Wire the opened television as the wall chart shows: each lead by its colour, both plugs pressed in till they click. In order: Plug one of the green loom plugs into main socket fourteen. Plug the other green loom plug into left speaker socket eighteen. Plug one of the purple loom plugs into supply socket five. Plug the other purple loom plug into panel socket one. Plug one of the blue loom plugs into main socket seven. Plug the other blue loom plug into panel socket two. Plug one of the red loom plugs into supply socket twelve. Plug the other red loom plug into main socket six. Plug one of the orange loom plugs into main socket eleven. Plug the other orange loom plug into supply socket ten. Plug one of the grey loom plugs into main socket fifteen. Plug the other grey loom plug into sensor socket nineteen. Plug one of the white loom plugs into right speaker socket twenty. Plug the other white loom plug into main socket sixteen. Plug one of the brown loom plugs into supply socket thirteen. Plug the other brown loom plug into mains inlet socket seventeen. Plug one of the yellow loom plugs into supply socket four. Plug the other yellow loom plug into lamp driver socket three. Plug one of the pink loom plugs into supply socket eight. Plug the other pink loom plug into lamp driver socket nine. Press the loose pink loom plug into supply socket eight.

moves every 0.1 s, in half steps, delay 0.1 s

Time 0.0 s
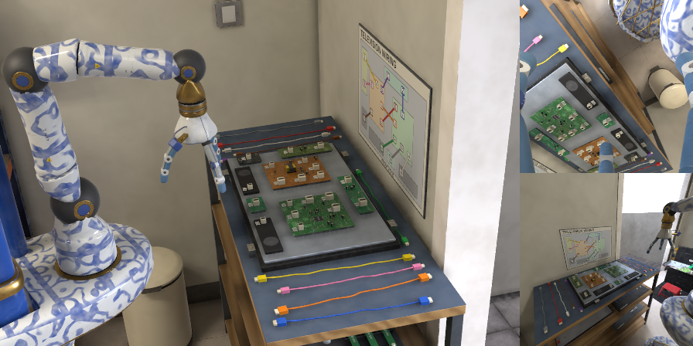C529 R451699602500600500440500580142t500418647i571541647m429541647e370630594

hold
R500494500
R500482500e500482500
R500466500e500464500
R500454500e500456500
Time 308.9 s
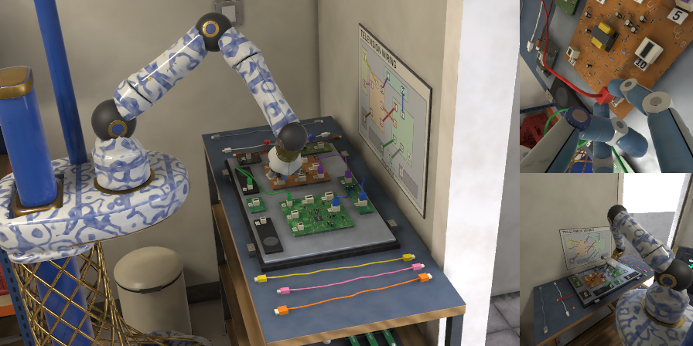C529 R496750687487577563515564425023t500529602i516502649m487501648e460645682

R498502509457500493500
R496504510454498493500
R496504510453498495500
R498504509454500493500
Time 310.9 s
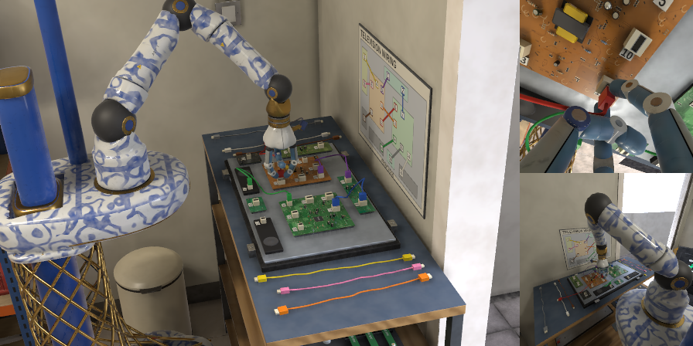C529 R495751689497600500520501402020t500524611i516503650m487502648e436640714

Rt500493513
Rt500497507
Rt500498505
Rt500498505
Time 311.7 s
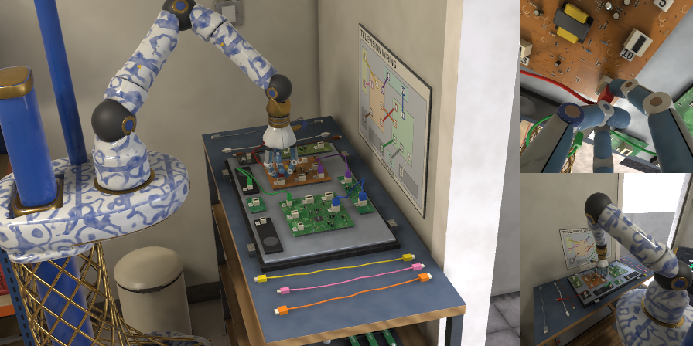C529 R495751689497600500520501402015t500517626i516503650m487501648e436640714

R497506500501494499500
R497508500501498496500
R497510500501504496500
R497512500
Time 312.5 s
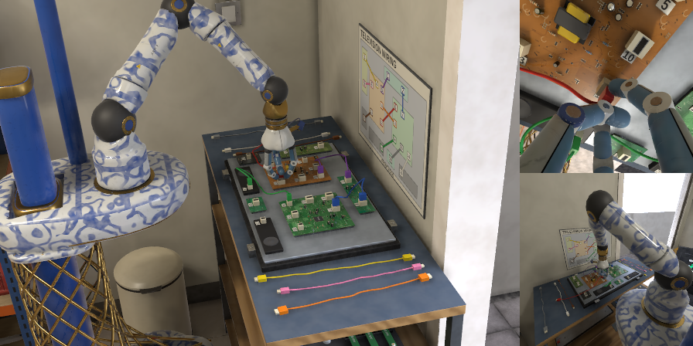C529 R495752689501600502524501403015t500517627i516502649m487501648e436639713

R499516501
R501516501499506507500
R501512501498512511500
R501514501498508509500
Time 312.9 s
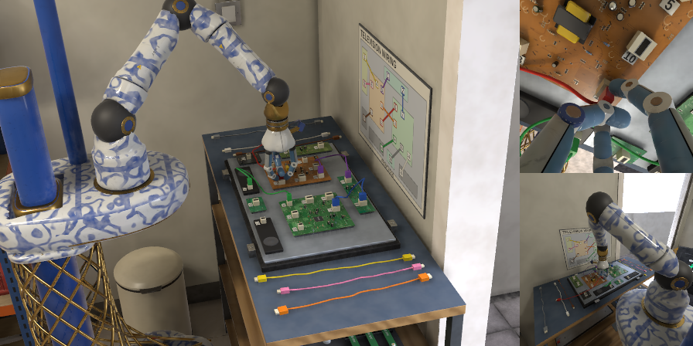C529 R495753689499600501523502403015t500517626i516502649m487501648e437640713

R499514501500500503500
R499516501501494496500
R496516502501492493500
R497516503500496497500
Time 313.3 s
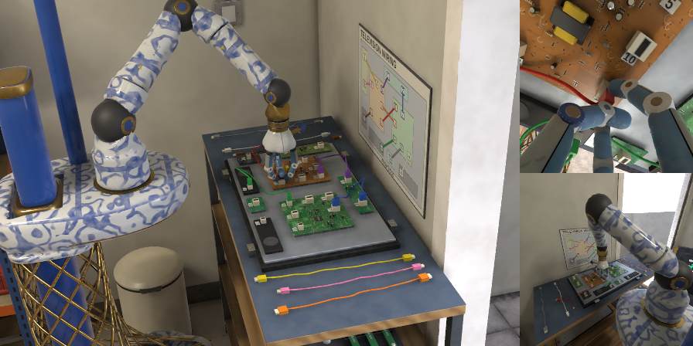C529 R495754689500600501524501403015t500518625i516502649m487501648e437640713

R499516501499502504500
hold
Rt500498499
R499510501
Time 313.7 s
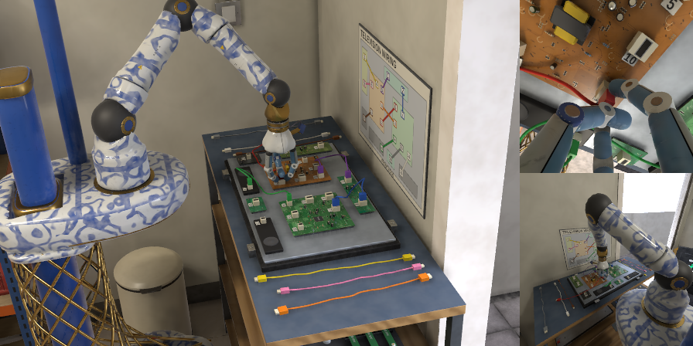C529 R495754689499600501524501403016t500518625i516502649m487501648e437640713

R499506501
Rt500499498
hold
Rt500499499
Rt500499500
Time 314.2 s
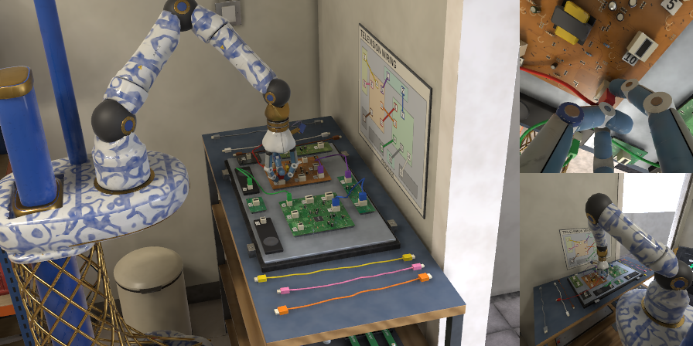C529 R495754689499600501524501403016t500518620i516503649m487502648e437640713

Rt500507489i506504500m493504500
Rt500509487i509505499m492505499
Rt500508487i508505499
Rt500504490i509505499m491505499
Rt500502493i505506499m492507500
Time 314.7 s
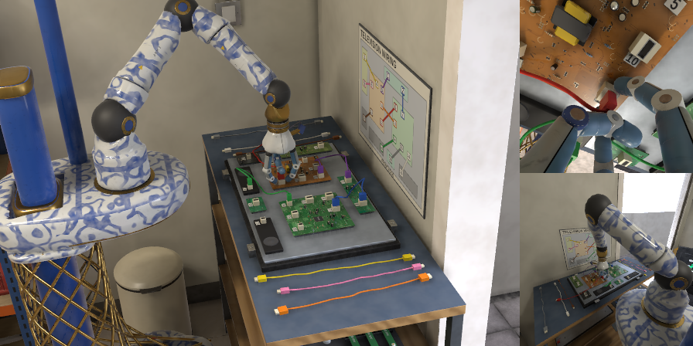C529 R495755689498600501524501403030t500526608i522506648m481505647e437641713

Ri501505499m495507500
Ri499504499m498505500
Ri499503499m500503500
Rt500500501
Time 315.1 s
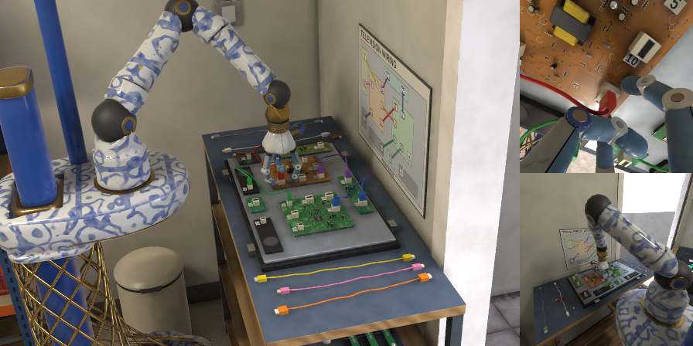C529 R495755689498600501524501403040t500528601i525512647m475512647e438641713

Ri500501500
hold
Rt500500501
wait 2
R501494496
R502488489
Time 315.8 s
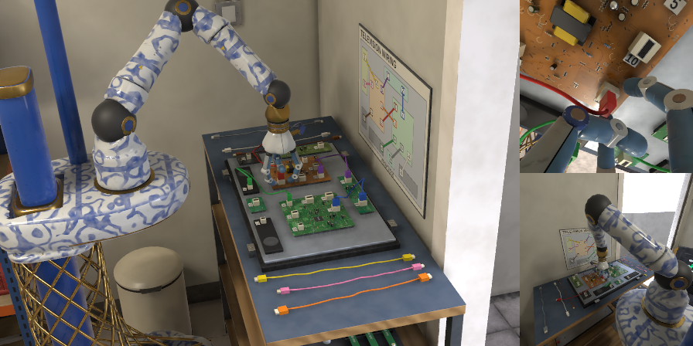C529 R495755689498600501524501403041t500528603i525514647m475514647e438641713

R503476481
R506460476e493486490
R506438476e484476488
R506420478500498500500e477466481
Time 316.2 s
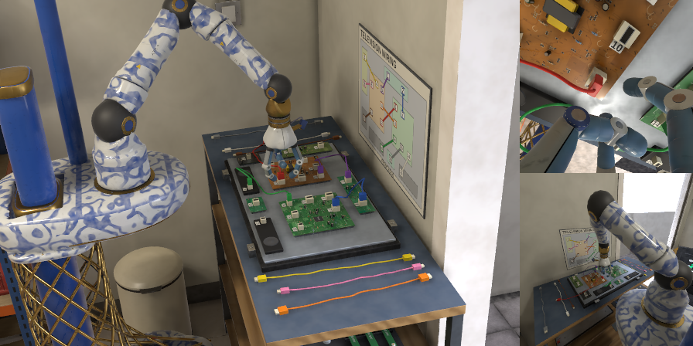C529 R496747685499600501524501403041t500528603i525514647m475514647e437638711

R504408487501492499500e466458477
R501406499503484500500e461458475
R499416507504478498500e465462473
R499434513506474497500
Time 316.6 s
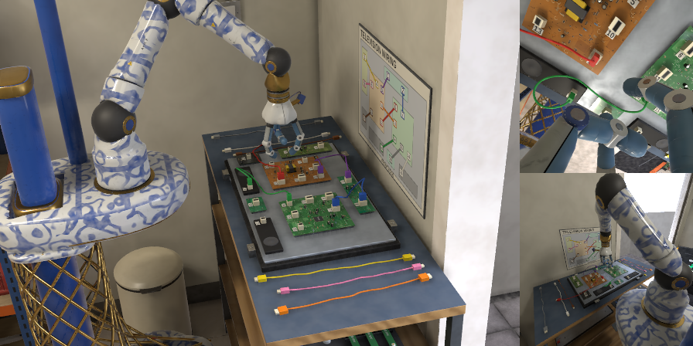C529 R497727683500600503532503405041t500528602i525514647m475514647e429629706

R499458513504476498500
R499476510503482500500
R500490506501492499500
hold
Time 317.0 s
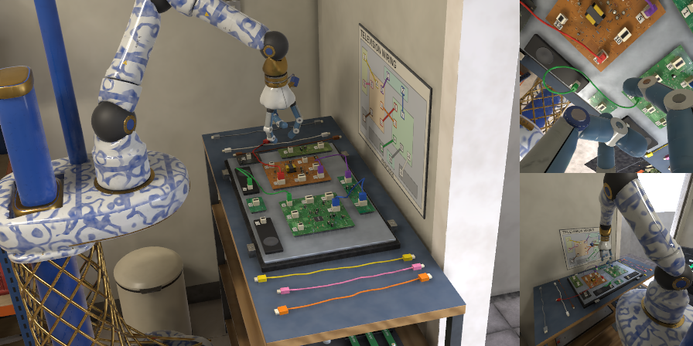C529 R497719686501600506546505412041t500528603i525514647m475514647e424624702

hold
hold
B500494500
B500483500
B500472501
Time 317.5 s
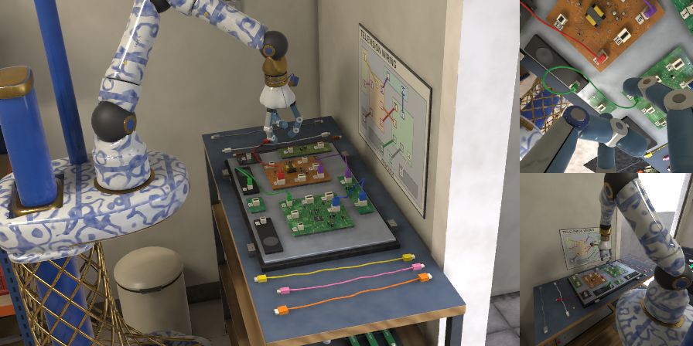C529 R497719685501600506546504412041t500528603i525514647m475514647e424623700

B500462501
B499455501
B499450501
B500448501
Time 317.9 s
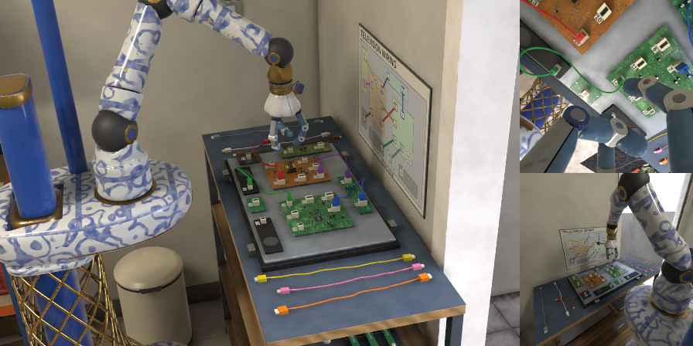C529 R500719667501600506547505412041t500528603i525514647m475514647e428624680

B500448501
B499452501
B499459500
B500468500
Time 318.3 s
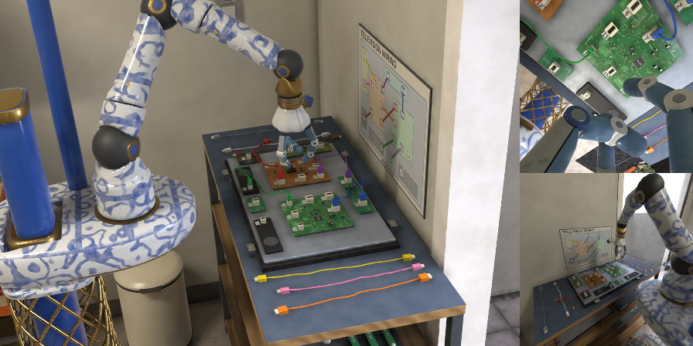C529 R505719646501600506547505412041t500528603i525514647m475514647e432623659

B500479501
B500491500
hold
hold
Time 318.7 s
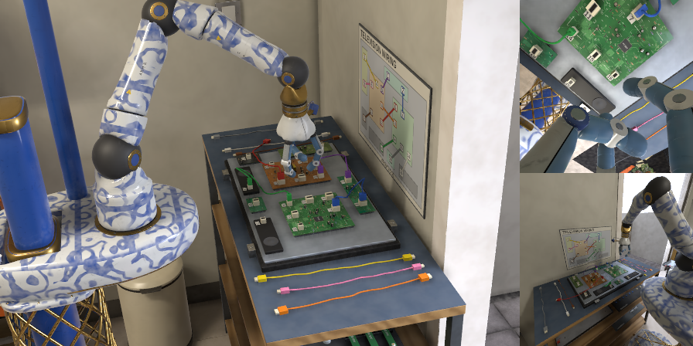C529 R506719639501600506547505412041t500528603i525514647m475514647e434623654

hold
hold
hold
R498500511501492499500
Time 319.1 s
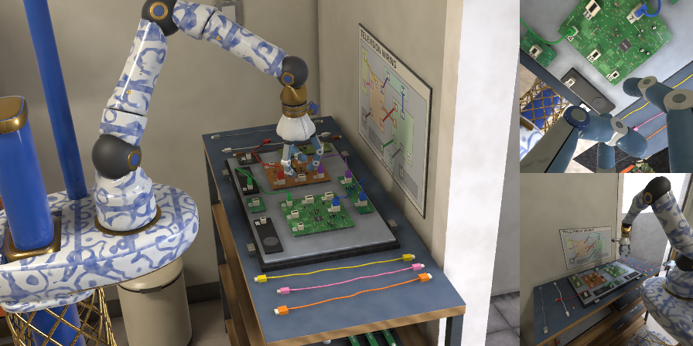C529 R506719638501600506547505412041t500528603i525514647m475514647e434623654

R494500527503482497500
R491500551505468494500
R488500573508454488500
R484500594511442485500
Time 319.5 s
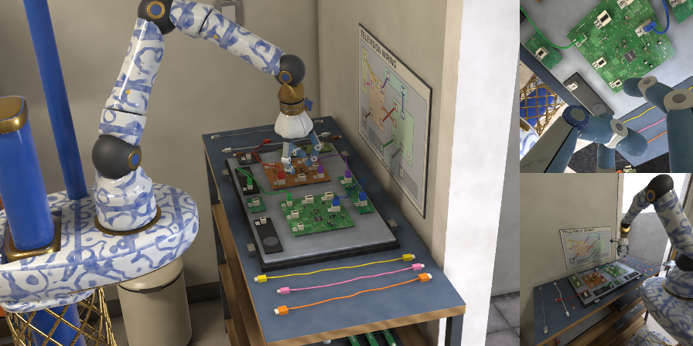C529 R505719647504599509563505422041t500528603i525514647m475514647e429621652

R479502611509434484500
R478504621509434481500e475492501
R479506627509434481500
R479508630509436478500
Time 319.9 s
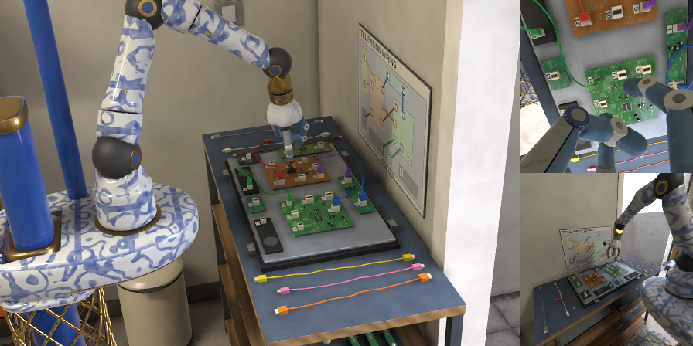C529 R501720669509598518590500456041t500528603i525514647m475514647e424619651

R479508630507436477500
R476506630507436474500
R477508628506438473500e493512526
R479508630504438471500e494518533
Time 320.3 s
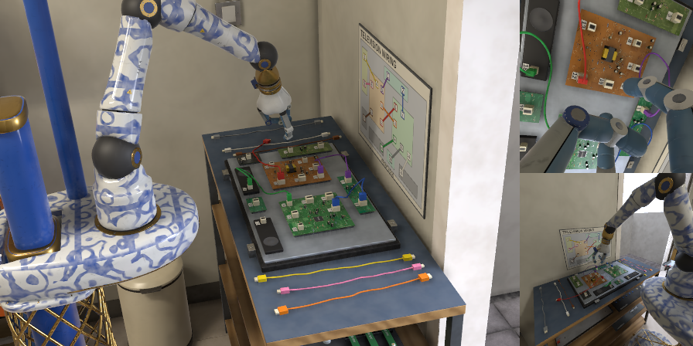C529 R496721698514595528599484503041t500528603i525514647m475514647e422620655

R479508633506438470500e500520533
R479510627504440469500
R480514620503446470500
R482522606502456474500
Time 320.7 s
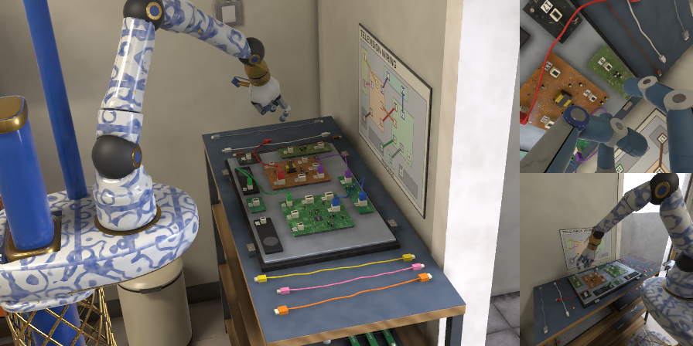C529 R491723727519591538581463546041t500528603i525514647m475514647e422625663

R487532588502464477500
R490544573502474483500
R493552558502482489500
R492556553502486491500
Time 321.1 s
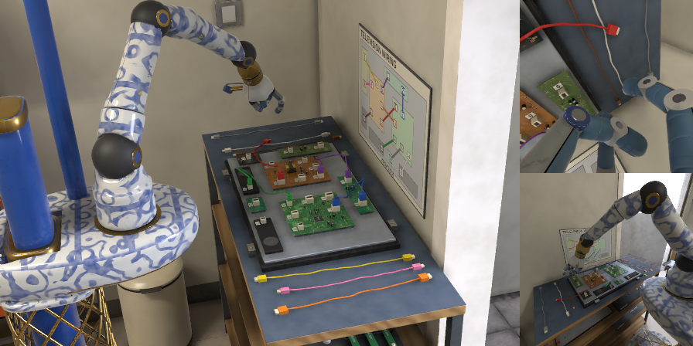C529 R488730747522587544558452566041t500528603i525514647m475514647e424632672

R494558548502488491500
R494558548501488490500
R494558548501488490500
R493552543501490493500
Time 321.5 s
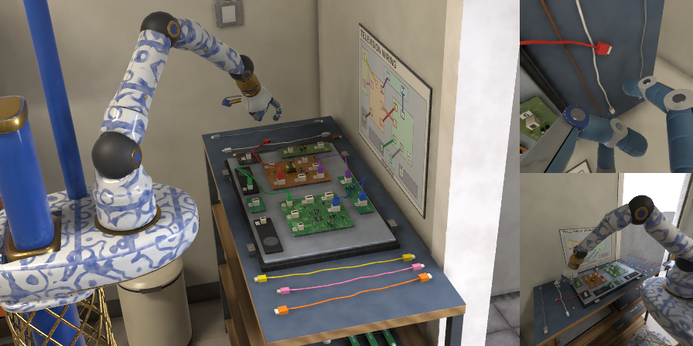C529 R486743759523585547547448572041t500528603i525514647m475514647e427642680

R496544534500492494500
R497532524501494496500
R498520514503496497500
R500508506
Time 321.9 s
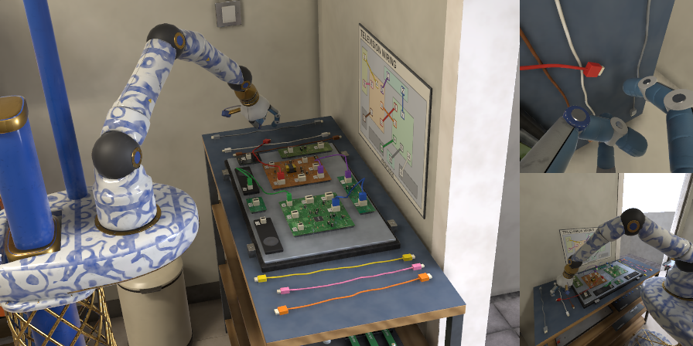C529 R484752767524584548539446575041t500528603i525514647m475514647e429651685

hold
hold
hold
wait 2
R503500497
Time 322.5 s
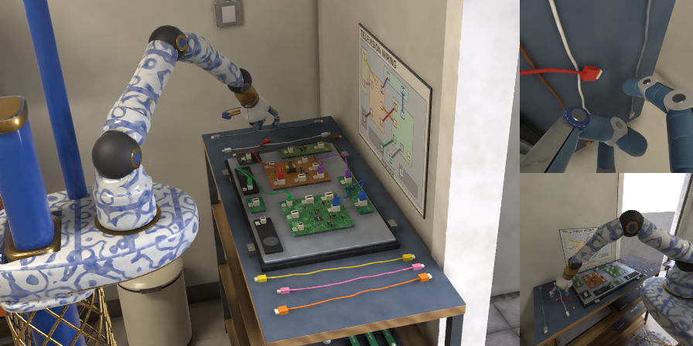C529 R484753768524584549539445574041t500528603i525514647m475514647e430652685

hold
hold
hold
R499508499497500500500
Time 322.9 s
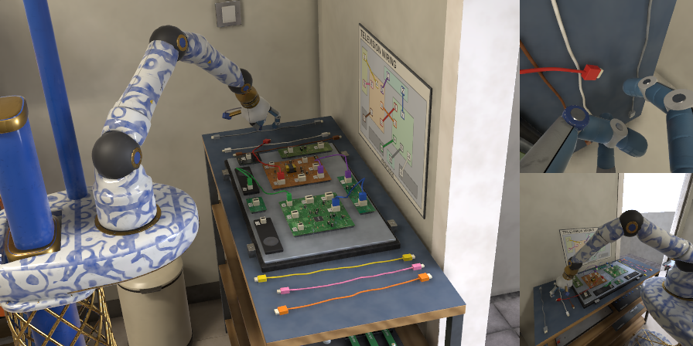C529 R484753768524584549539445574041t500528603i525514647m475514647e430652685

R498520496e495512509
R498534493499500501500e503518508
R498544490497500503500e510522507
R498542493
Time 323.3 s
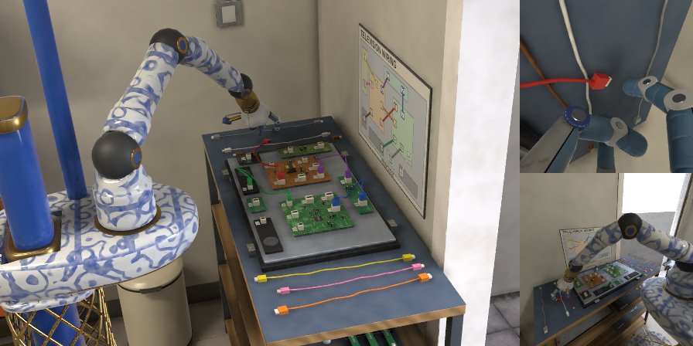C529 R484761766523585547539448576041t500528603i525514647m475514647e430656687

R498530496
R498520496
R500510500
R500504500
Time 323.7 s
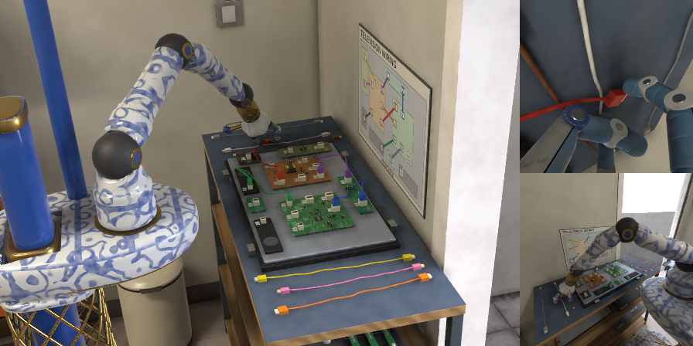C529 R484765766523585547539448576041t500528603i525514647m475514647e432658687

hold
hold
Ri492496500m508496500
Ri492496502m508496502
Ri492496502m508496502
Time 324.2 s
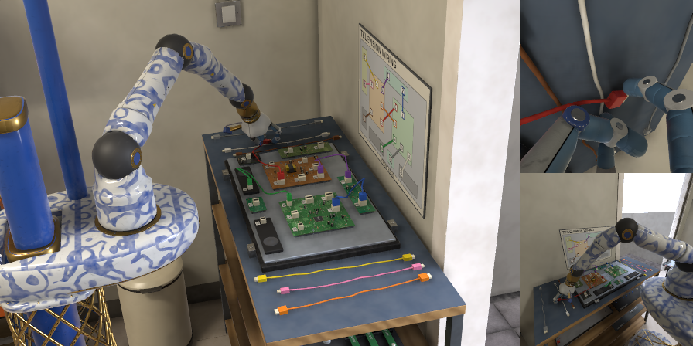C529 R484766766523585547539448576040t500528603i524513647m476513647e432658687

Ri490495500m509495500
Ri488494498m511494498
Ri488493497m512494498
Ri487492495m513493496
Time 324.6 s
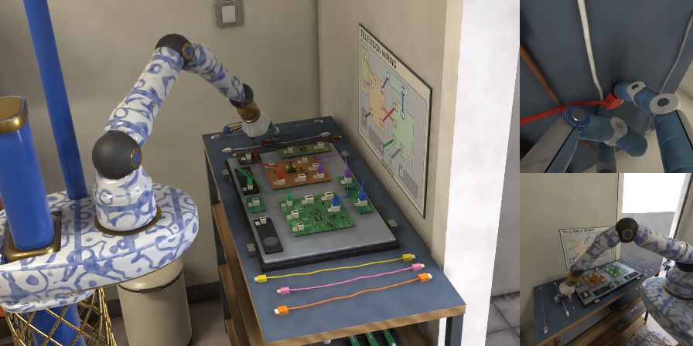C529 R484765766523585547539448576027t500528603i515509649m484509649e432658687

Ri486492494m514493495
R499504499497500500500
Ri487494494
R499506499
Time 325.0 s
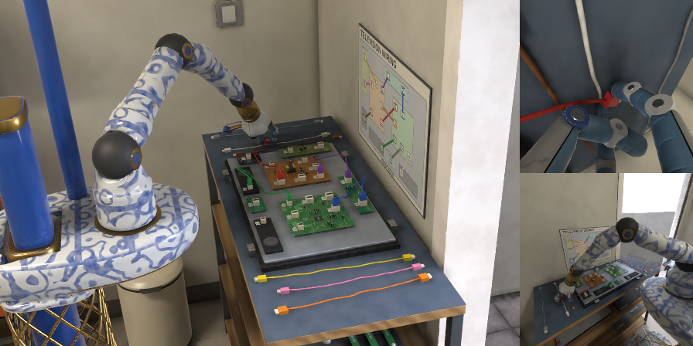C529 R484765766523585547539448576025t500528603i514507650m485508650e432658688

hold
R499504499
R499492499
R499476499
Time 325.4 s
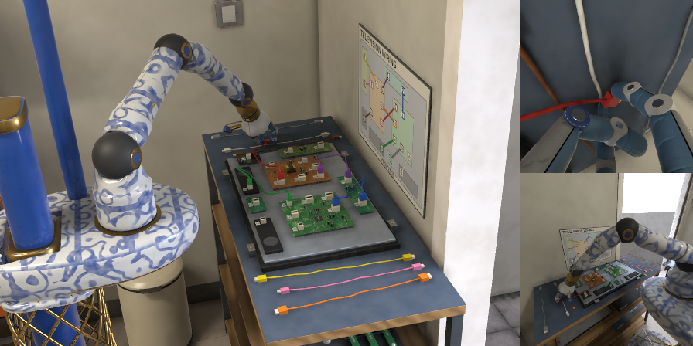C529 R484765766523585546539448576024t500528603i514506649m485507650e431658688

R500466500
R500468500
R500480500
hold
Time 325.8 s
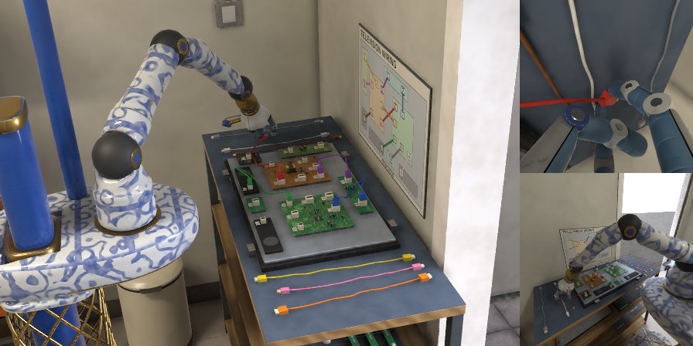C529 R484759766523586546539448576023t500528603i514503649m485504650e430655687

hold
hold
R503490494497498500500
R507476487493498499500
